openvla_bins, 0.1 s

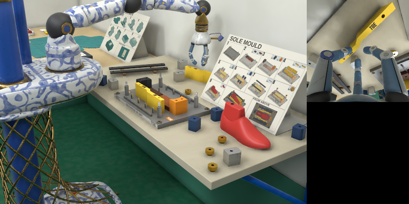R 224 -192 1858, 1 92 39, -57 33 -75, 32, tips 0 -25 147, 21 12 147, -21 12 147. Base. Camera 1487, -1 -92 -40

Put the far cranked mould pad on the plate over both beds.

128 128 128 128 128 128 58 128 128 128 128 128 128 128 128 128 128 128 128
